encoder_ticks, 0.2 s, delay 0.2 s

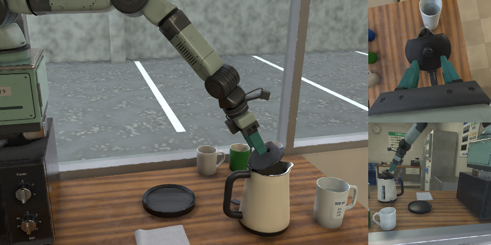R joints 13 80 -12 59 -127 -18 -60, 687 -237 266, 49 -6 -87, -1 -100 6, 50. Camera 235 -1176 725, 23 91 -36, 97 -24 1
2192,2963,1908,2715,605,1844,1369,50

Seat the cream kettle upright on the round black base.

2376,3057,2282,2688,578,2073,1063,50
